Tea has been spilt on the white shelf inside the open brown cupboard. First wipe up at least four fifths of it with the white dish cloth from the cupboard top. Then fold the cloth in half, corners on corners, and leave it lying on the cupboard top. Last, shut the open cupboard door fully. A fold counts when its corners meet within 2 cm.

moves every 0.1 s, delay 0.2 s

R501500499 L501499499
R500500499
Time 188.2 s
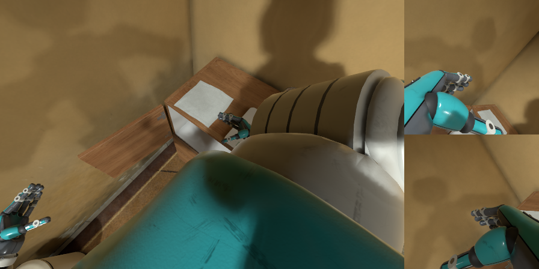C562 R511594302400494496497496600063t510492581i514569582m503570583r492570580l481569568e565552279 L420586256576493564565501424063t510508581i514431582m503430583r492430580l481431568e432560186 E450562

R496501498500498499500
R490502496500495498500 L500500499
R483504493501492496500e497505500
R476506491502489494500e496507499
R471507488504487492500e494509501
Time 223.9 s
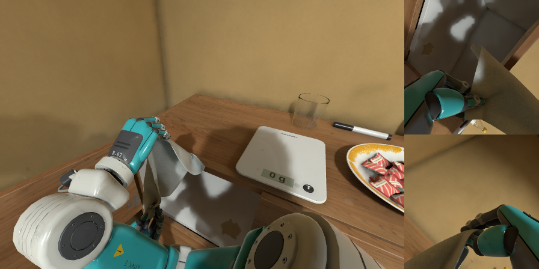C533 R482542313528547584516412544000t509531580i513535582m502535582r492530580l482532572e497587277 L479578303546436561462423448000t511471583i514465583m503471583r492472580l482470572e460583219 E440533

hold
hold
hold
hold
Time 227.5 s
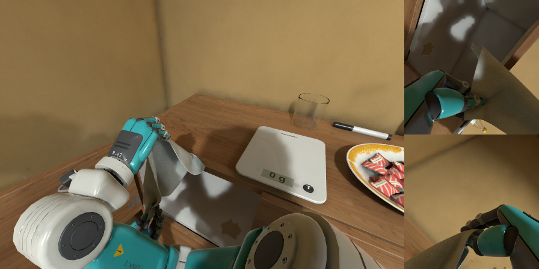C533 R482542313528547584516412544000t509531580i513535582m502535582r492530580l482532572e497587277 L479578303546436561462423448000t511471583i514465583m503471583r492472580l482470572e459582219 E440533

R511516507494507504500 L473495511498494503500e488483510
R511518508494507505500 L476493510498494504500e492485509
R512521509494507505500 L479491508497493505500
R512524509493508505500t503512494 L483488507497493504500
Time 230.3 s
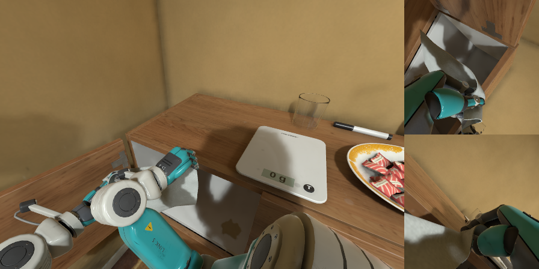C533 R494567323539571559545430555000t509531580i513535582m502535582r492530580l482532572e507592274 L457569314538450578486414451000t510471583i514465583m503471583r492472580l482470572e448566224 E440533

hold
hold
hold
hold
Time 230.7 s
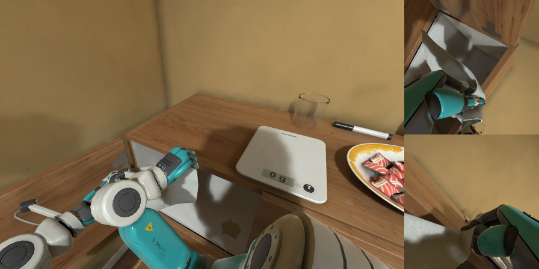C533 R494567323539571559545430555000t509531580i513535582m502535582r492530580l482532572e507592274 L457569314538450578486414451000t510471583i514465583m503471583r492472580l482470572e448566224 E440533

hold
hold
hold
hold
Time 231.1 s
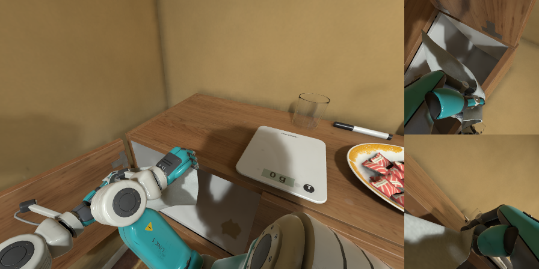C533 R494567323539571559545430555000t509531580i513535582m502535582r492530580l482532572e507592274 L457569314538450578486414451000t510471583i514465583m503471583r492472580l482470572e448566224 E440533

hold
hold
hold
hold
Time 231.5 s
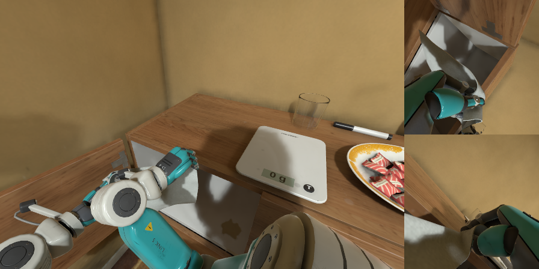C533 R494567323539571559545430555000t509531580i513535582m502535582r492530580l482532572e507592274 L457569314538450578486414451000t510471583i514465583m503471583r492472580l482470572e448566224 E440533

hold
hold
hold
hold
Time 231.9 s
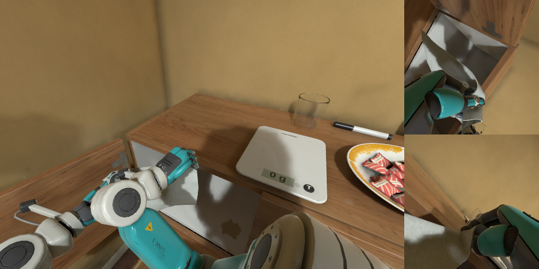C533 R494567323539571559545430555000t509531580i513535582m502535582r492530580l482532572e507592274 L457569314538450578486414451000t510471583i514465583m503471583r492472580l482470572e448566224 E440533

hold
hold
hold
hold
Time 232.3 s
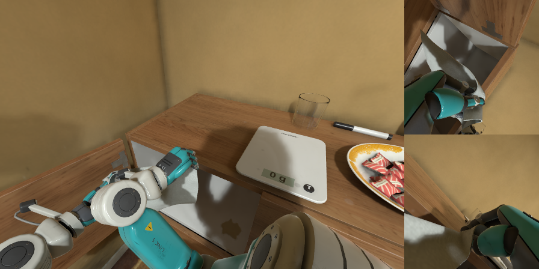C533 R494567323539571559545430555000t509531580i513535582m502535582r492530580l482532572e507592274 L457569314538450578486414451000t510471583i514465583m503471583r492472580l482470572e448566224 E440533

hold
hold
hold
hold
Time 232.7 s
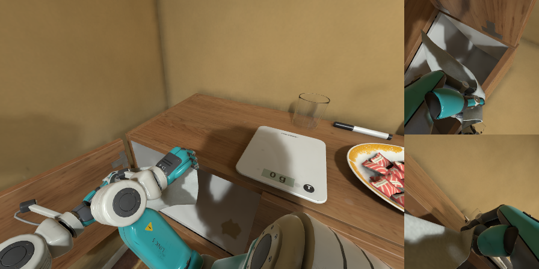C533 R494567323539571559545430555000t509531580i513535582m502535582r492530580l482532572e507592274 L457569314538450578486414451000t510471583i514465583m503471583r492472580l482470572e448566224 E440533

hold
hold
hold
hold
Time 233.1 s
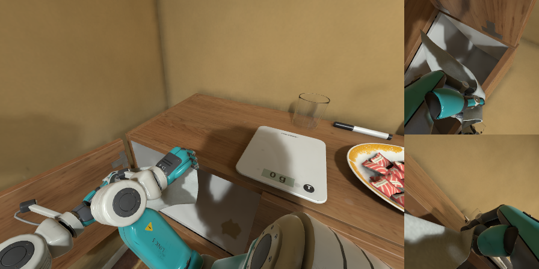C533 R494567323539571559545430555000t509531580i513535582m502535582r492530580l482532572e507592274 L457569314538450578486414451000t510471583i514465583m503471583r492472580l482470572e448566224 E440533

hold
hold
hold
hold
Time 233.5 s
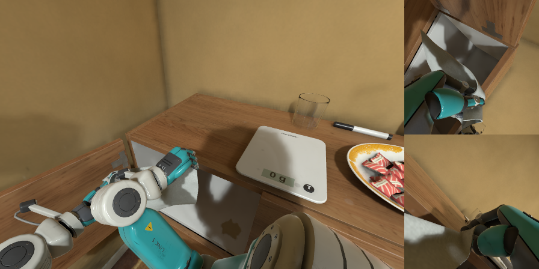C533 R494567323539571559545430555000t509531580i513535582m502535582r492530580l482532572e507592274 L457569314538450578486414451000t510471583i514465583m503471583r492472580l482470572e448566224 E440533

hold
hold
hold
hold
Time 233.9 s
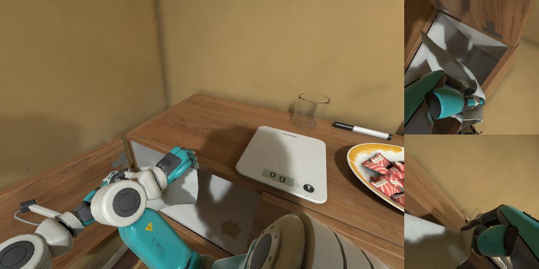C533 R494567323539571559545430555000t509531580i513535582m502535582r492530580l482532572e507592274 L457569314538450578486414451000t510471583i514465583m503471583r492472580l482470572e448566224 E440533

hold
hold
hold
hold
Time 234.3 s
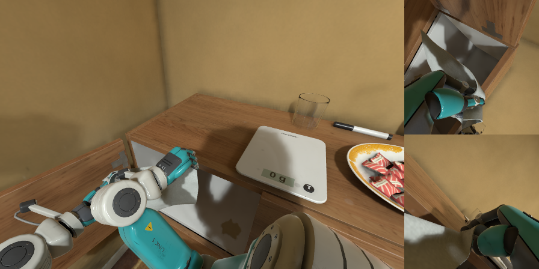C533 R494567323539571559545430555000t509531580i513535582m502535582r492530580l482532572e507592274 L457569314538450578486414451000t510471583i514465583m503471583r492472580l482470572e448566224 E440533

hold
hold
hold
hold
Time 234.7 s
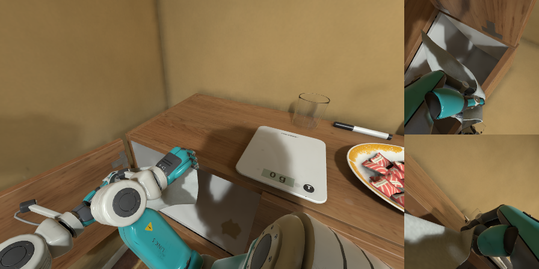C533 R494567323539571559545430555000t509531580i513535582m502535582r492530580l482532572e507592274 L457569314538450578486414451000t510471583i514465583m503471583r492472580l482470572e448566224 E440533

hold
hold
hold
hold
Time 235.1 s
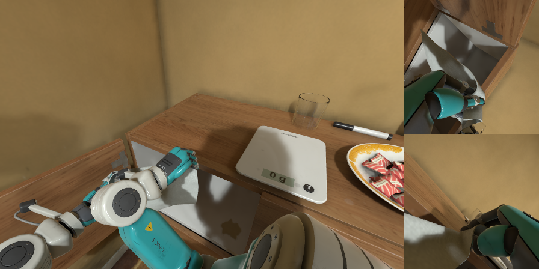C533 R494567323539571559545430555000t509531580i513535582m502535582r492530580l482532572e507592274 L457569314538450578486414451000t510471583i514465583m503471583r492472580l482470572e448566224 E440533

hold
hold
hold
hold
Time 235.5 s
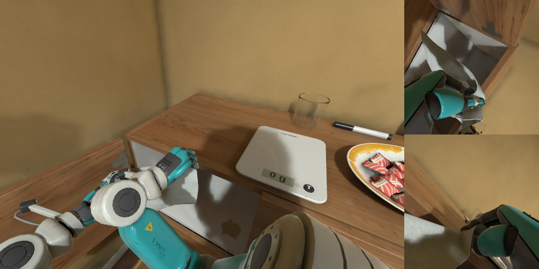C533 R494567323539571559545430555000t509531580i513535582m502535582r492530580l482532572e507592274 L457569314538450578486414451000t510471583i514465583m503471583r492472580l482470572e448566224 E440533

hold
hold
hold
hold
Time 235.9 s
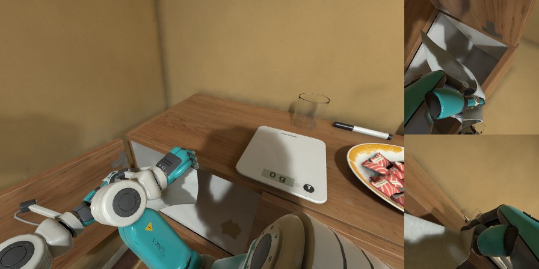C533 R494567323539571559545430555000t509531580i513535582m502535582r492530580l482532572e507592274 L457569314538450578486414451000t510471583i514465583m503471583r492472580l482470572e448566224 E440533

hold
hold
hold
hold
